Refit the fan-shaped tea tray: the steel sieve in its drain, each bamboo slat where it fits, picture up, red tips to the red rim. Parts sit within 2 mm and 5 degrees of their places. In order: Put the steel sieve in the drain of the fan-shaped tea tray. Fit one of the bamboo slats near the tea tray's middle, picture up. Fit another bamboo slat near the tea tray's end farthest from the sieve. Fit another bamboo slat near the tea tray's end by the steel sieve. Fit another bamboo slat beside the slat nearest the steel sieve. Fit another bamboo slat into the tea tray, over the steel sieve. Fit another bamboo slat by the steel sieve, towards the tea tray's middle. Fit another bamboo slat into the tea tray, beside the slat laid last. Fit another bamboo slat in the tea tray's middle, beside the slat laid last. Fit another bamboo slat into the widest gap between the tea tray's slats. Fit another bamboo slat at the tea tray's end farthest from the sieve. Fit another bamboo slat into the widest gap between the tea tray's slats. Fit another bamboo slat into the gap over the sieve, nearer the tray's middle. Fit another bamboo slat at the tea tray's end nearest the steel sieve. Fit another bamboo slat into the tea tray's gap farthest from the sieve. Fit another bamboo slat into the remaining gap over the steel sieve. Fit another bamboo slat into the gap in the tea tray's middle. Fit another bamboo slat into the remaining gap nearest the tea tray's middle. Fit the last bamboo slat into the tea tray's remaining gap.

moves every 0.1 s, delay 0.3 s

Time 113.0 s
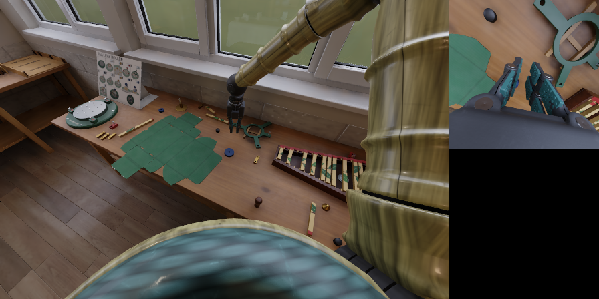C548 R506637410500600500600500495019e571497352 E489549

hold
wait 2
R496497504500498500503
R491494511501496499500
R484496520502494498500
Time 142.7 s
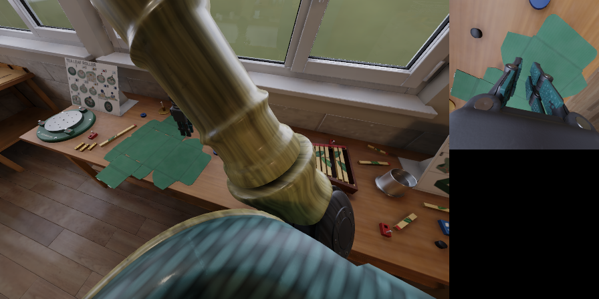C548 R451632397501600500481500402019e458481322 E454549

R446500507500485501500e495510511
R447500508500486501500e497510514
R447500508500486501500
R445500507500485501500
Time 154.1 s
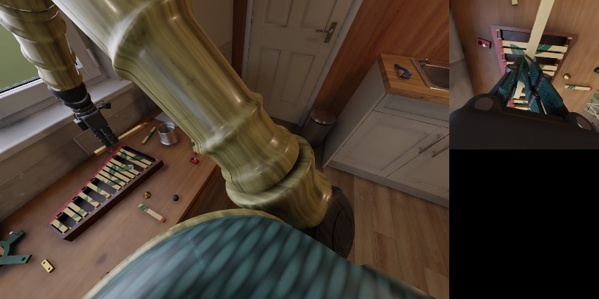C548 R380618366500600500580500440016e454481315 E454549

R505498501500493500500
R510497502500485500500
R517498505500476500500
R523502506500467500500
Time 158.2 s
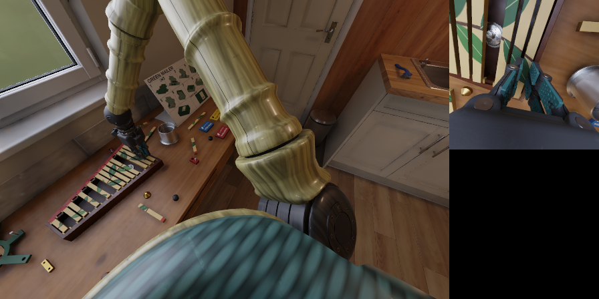C548 R402646372499600500543500590016e474494357 E454549

R500500500500500500503
R500498500500501500505
R500492502500504500500e504496500
R498485506501509500500e506492497
R493484519502519501500e501493494
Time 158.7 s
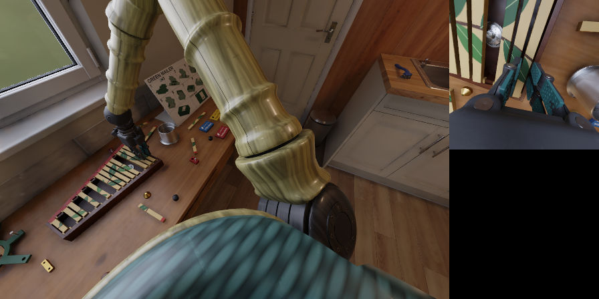C548 R402646372499600500543500590024e474494357 E454549

R488488532502528502500e495498493
R484494542502534503500
R483498549502539504500
R482499552502541505500
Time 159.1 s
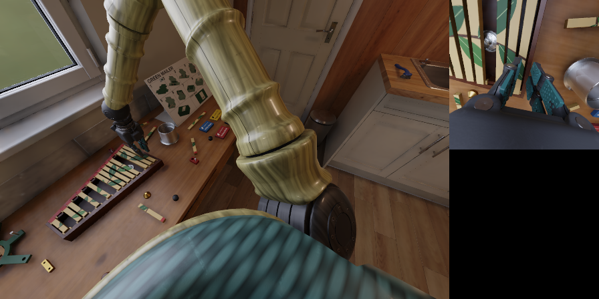C548 R400641376499600502557499582021e475491356 E454549

R482500552502541505500
R482501552502541506500
R482500552501541506500e481521503
R482500552501541506500e482524505
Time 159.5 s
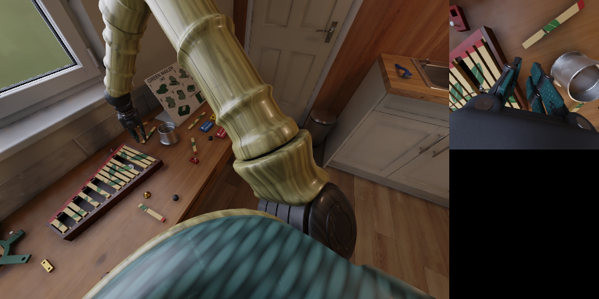C548 R393639397495600505593503537021e468495354 E454549

R482502551501540507500e481527505
R483506546501536507500
R485510539500531506500
R488515531500525506500
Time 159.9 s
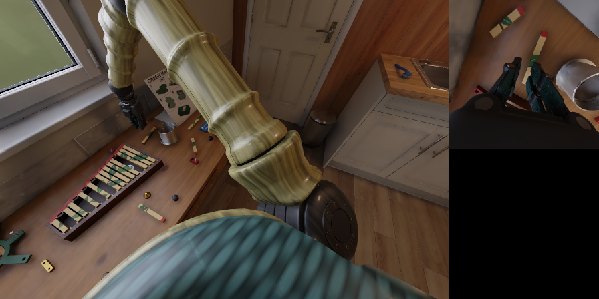C548 R384640423491599510594512468021e458509356 E454549

R490520523500520505500
R494522514501511503500
R496521506501503501500
R498513502
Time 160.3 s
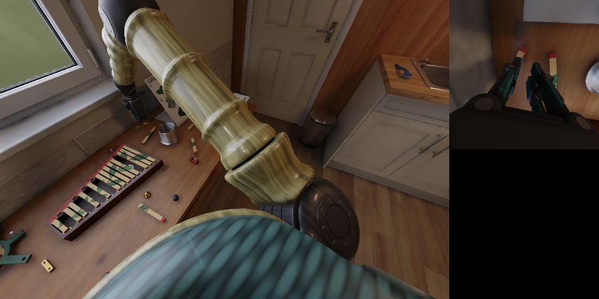C548 R378644438488598513572518434021e453519358 E454549

hold
R500500500
hold
hold
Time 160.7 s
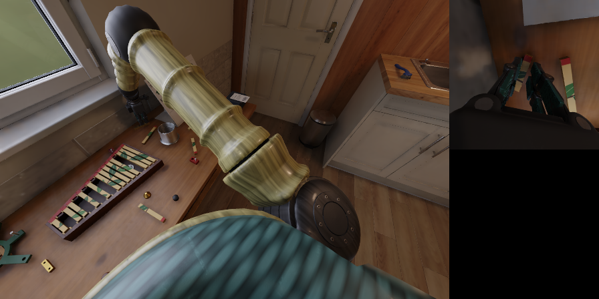C548 R376652442487598515565520427021e450527360 E454549

hold
hold
hold
hold
R501504501500502500500
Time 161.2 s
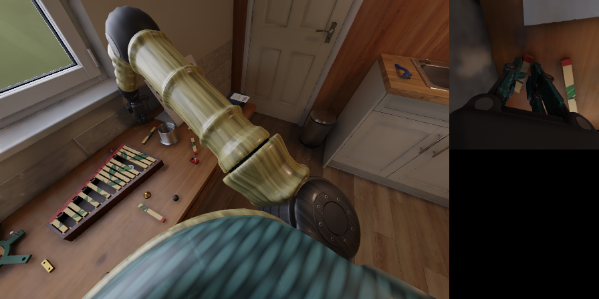C548 R376652442487598515565520427021e450527360 E454549

R502508502500504500500
R501509502
R499508501
R499506500
R500504500
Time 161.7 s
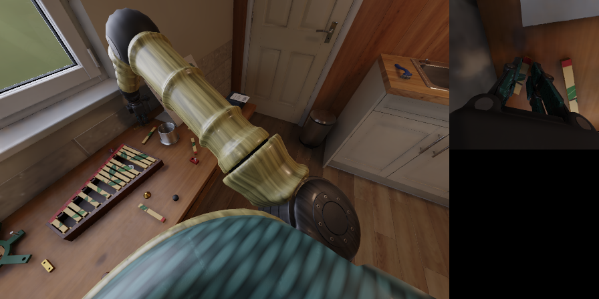C548 R376654443487598515563520425021e449529360 E454549

hold
R500500500500500500488
hold
hold
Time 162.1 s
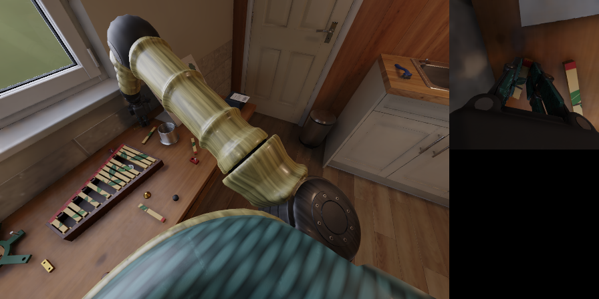C548 R376657443487598515562520425021e448531361 E454549

hold
R500498499
R501491498
R502482496
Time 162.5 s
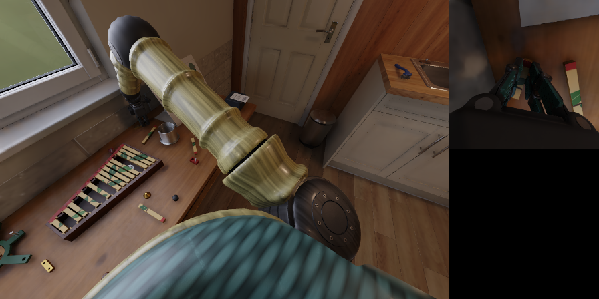C548 R376657443487598515562520424016e448531361 E454549

R502472491
R501466484500498499500
R499467471500491497500
R496471459500484496500
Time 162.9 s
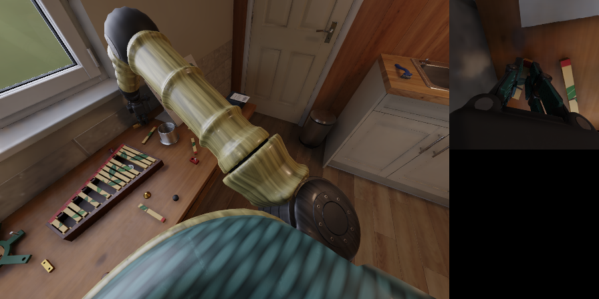C548 R377650441487598516562520425016e450524359 E454549

R493479453500481496500
R491486449500480496500e502474480
R490493448500480495500e500480481
R489497448500479495500e497484481
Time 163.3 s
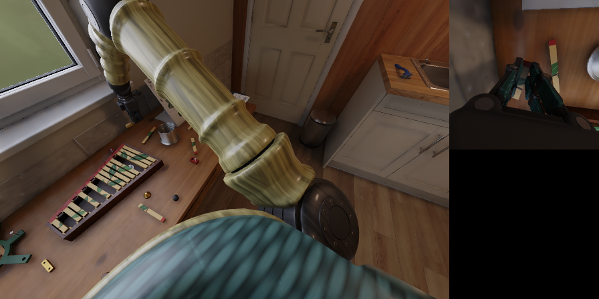C548 R376638428488598515575519436016e451513352 E454549

R488499447499479496500
R488500447499479496500
R488500447499479496500
R488500448499479497500
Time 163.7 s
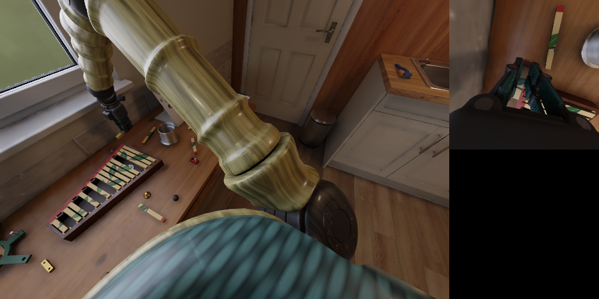C548 R371635402491599512593513467016e450501340 E454549

R488499448499479497500
R489500448499479497500
R489500448499479497500
R488499447499479497500e496495485
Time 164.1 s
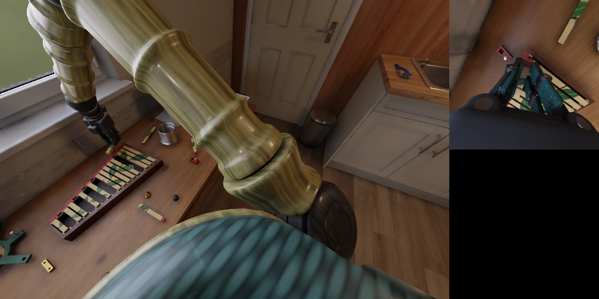C548 R366635381492599509600508495016e448498334 E454549

R488499448499479497500e496496487
R488500448499479497500e495497487
R488500448499479498500
R488500447498479498500
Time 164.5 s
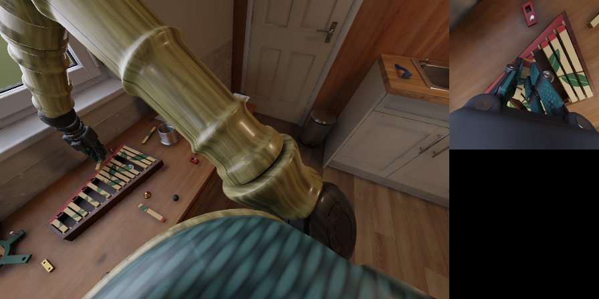C548 R362635358495600507596503527016e446494326 E454549

R488499448498479498500
R489500448498480498500
R489500449498480498500
R489501450498480498500e494507498
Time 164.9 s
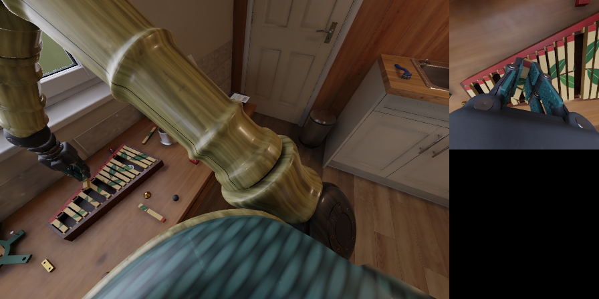C548 R356635331497600504580500560016e443494317 E454549

R490502456498482499500e496510507
R491504464498485499500e494510504
R494507472499488499500e492510501
R495511478499490500500e493512506
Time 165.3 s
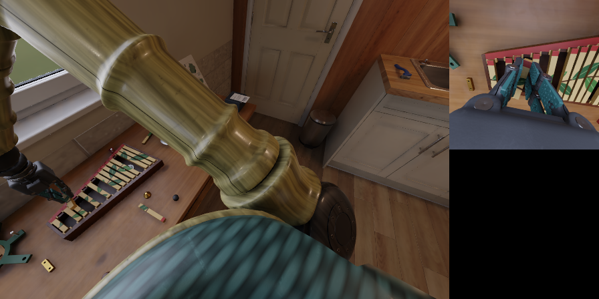C548 R352635312499600502561499579016e440495314 E454549

R497512487499493500500e495513510
R500512495499496500500e496512511
R500510498e497509507
R500509499500499500500e497507503
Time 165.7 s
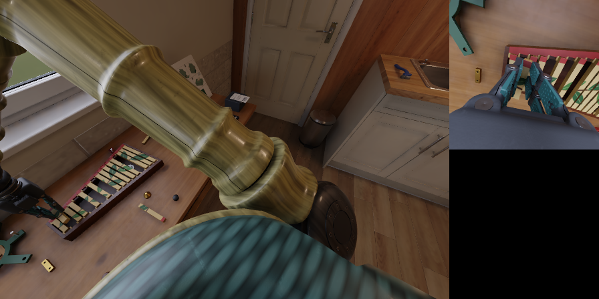C548 R350639300500600500546500589016e437500316 E454549

R500506500
hold
hold
hold
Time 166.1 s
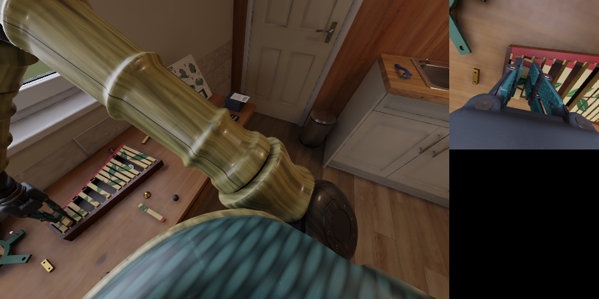C548 R349643299500600500544500590016e436504319 E454549

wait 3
R500502499
R499504499
R499505499
R500505500500499501500
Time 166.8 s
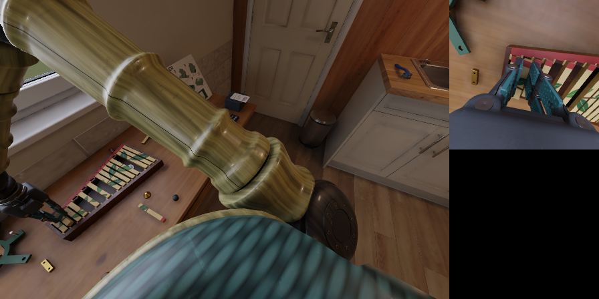C548 R349643299500600500544500590016e435504319 E454549

R501504500
R501503499
R500502499
hold
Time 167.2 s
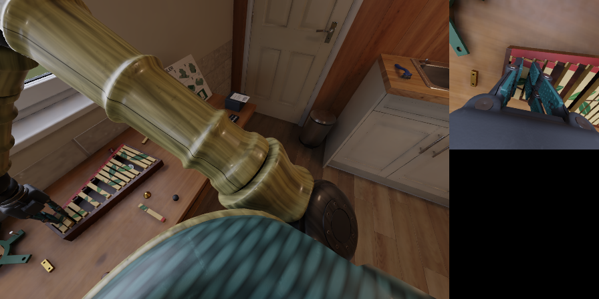C548 R349646299499600500543500590016e434505318 E454549

hold
R500500500500500500510
R500500500500500500505
hold
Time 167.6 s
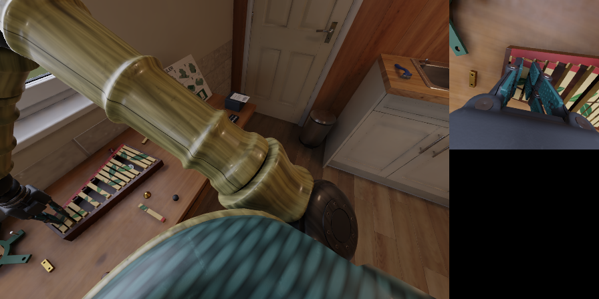C548 R349646299499600500543501590016e434506318 E454549

hold
R500496500500501500500
R501488501500502500500
R505480506500504500500
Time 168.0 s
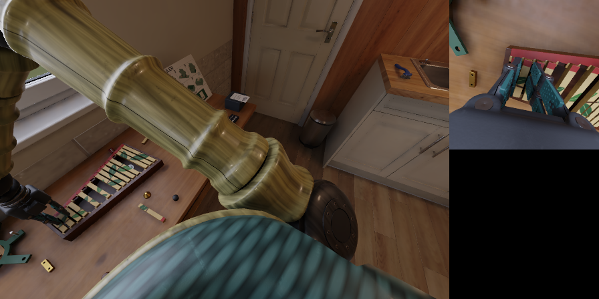C548 R349646299499600500543500590021e434506318 E454549

R511474514500507500497
R518476525500510500500
R525483535500511499500e523481517
R528490540500512499500e524484521
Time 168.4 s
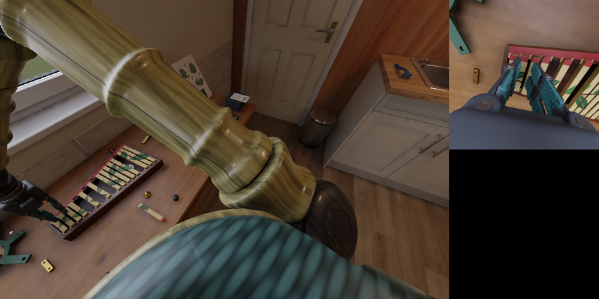C548 R352639302499600500549501587019e439500319 E454549

R530496543500513500500e522487519
R531499542500512500500e522489518
R531499542500512499500e521490518
R530499542500513499500e520491517
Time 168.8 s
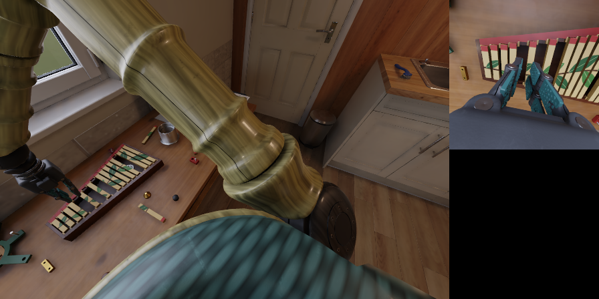C548 R362634317499600500562501578018e447493324 E454549

R530500543501513500500e520492517
R531500542501512500500
R531499542500512499500
R530500542500512499500
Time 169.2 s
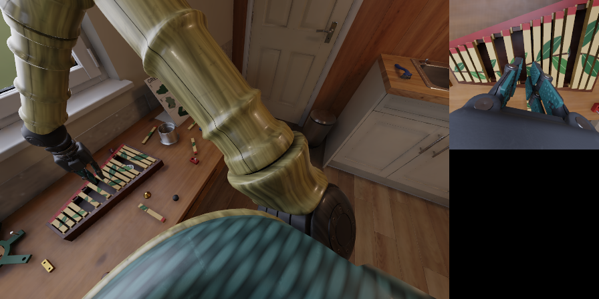C548 R377634338499600500578501563018e459488335 E454549

R530500542500512500500
R530500542500513500500e521497517
R531499542501513499500e521498517
R530500542501512499500e520499516
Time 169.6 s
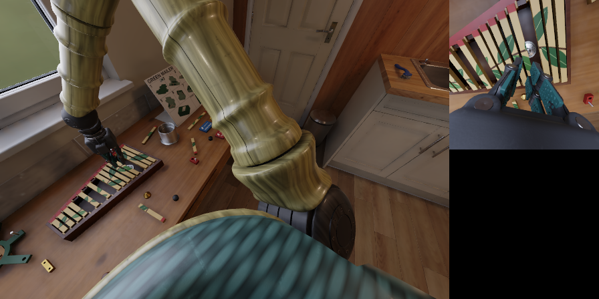C548 R388634355499600500587501550018e466486341 E454549

R530500542500512500500
R530499542500512500500
R530499542501512499500
R530500541501512499500
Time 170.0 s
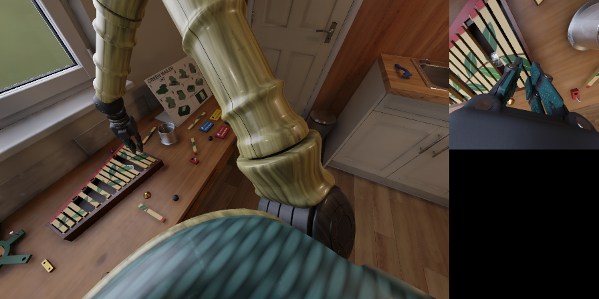C548 R402634374499600500595501532018e475485349 E454549

R530500541501513500500e521503516
R531500543500513500500
R531500543500512499500
R530500542500512499500
